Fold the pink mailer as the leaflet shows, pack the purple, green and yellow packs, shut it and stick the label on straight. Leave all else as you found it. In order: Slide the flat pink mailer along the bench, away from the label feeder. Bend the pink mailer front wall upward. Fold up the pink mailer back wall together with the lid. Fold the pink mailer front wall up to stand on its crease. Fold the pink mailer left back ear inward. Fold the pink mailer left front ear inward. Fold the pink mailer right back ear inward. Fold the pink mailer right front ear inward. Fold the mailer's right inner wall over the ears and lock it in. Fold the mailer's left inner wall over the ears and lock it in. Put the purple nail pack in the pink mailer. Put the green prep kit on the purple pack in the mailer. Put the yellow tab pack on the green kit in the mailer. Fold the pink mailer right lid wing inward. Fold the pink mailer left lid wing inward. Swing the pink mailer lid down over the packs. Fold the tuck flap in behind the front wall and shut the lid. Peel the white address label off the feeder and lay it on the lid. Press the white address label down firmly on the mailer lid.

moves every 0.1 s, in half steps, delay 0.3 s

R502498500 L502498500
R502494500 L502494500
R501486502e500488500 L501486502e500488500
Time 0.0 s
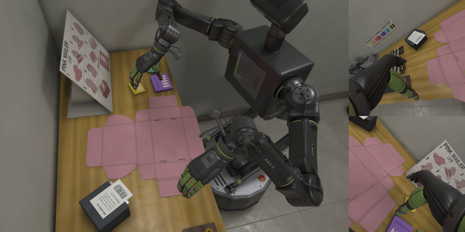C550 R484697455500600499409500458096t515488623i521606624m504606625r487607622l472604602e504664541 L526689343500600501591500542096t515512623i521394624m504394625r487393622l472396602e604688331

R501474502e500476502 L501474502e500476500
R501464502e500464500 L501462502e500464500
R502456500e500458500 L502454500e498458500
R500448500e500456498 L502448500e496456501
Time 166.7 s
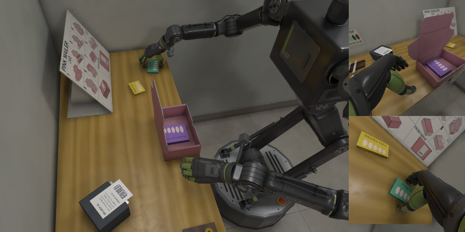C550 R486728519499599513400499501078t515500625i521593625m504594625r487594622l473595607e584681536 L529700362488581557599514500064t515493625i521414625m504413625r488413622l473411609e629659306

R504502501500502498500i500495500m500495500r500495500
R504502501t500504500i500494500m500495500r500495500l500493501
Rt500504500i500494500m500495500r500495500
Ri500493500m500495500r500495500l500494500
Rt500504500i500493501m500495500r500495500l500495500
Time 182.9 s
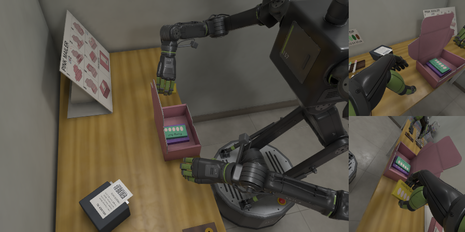C550 R504705456487599500501500400049t515512624i521577625m504577625r487575621l472590609e564675525 L529700362488581557599514500064t515493625i521414625m504413625r488413622l473411609e629659305

hold
R501500502
hold
R501498502
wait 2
R509498459500494500500
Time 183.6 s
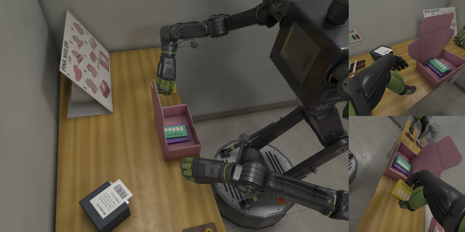C550 R504705456487599500500500400049t515512624i521577625m504577625r487575621l472590609e564675525 L529700362488581557599514500064t515493625i521414625m504413625r488413622l473411609e630659305

R517500418500490500500
R519500400500488500500
R519500400500488500500
R519498402500488502500
R520500404500488502500
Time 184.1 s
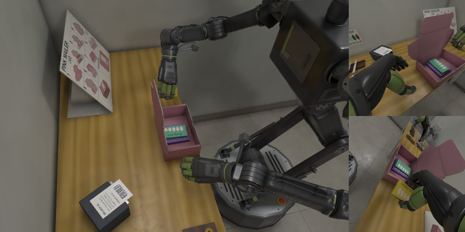C550 R506706448488599499504500400049t515512624i521577625m504577625r487575621l472590609e561676520 L529700362488581557599514500064t515493625i521414625m504413625r488413622l473411609e630659305

R520504406500486500500
R518510414500488500500
R511534443498494501500
R505558479498498501500
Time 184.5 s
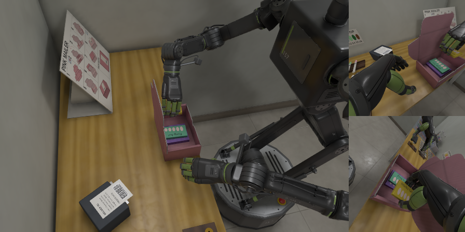C550 R510706425487599499514500401049t515512624i521577625m504577625r487575621l472590609e555678504 L529700362488581557599514500064t515493625i521414625m504413625r488413622l473411609e629659305

R504558499
R503542503t499511499i500494499m500497499
R501522502t500504500i500498500m500499500
Rt500499500i500501500m500501500r500501500l500501500
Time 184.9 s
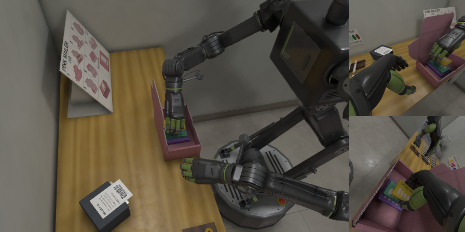C550 R512714412487599498519501402049t515512624i521577625m504577625r487575621l472590609e555680494 L529700362488581557599514500064t515493625i521414625m504413625r488413622l473411609e630659305

Rt500497500i500503500m500503500r500504500l500503499
Rt500495500i500505500m500505500r500506500l500505498
Rt500491500i500511500m500511500r500513500l500507497
Rt500495500i500509500m500509500l500502499
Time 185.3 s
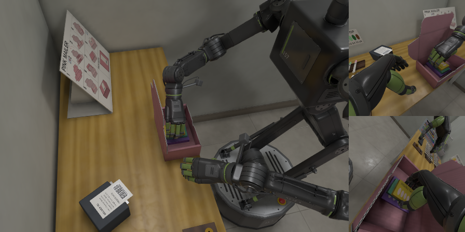C550 R512720412487599498519500402052t515511624i521578625m504577625r487575621l472591609e556682493 L529700362488581557599514500064t515493625i521414625m504413625r488413622l473411609e630659305

Rt500498500l500498501
R501492504t500501500i500501500l500496502
R504456507
R507422516
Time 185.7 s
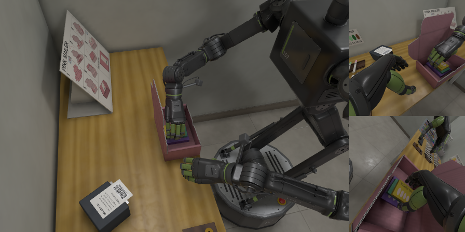C550 R512720412487599498519500402069t515504624i521588625m504587625r487587622l473595607e556682494 L529700362488581557599514500064t515493625i521414625m504413625r488413622l473411609e630659305

R502428546501506496500
R497456577499510494500
R492478597499512494500
R489488600502514492500
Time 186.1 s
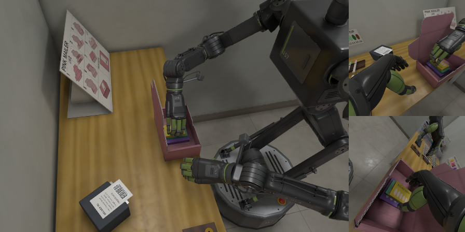C550 R512712413487599498519500402069t515505624i521589625m504589625r487589621l473591609e555680495 L529700362488581557599514500064t515493625i521414625m504413625r488413622l473411609e630659305

R487492600502514492500
R489494600499514494500
R489492600499514494500
R489492600502512492500
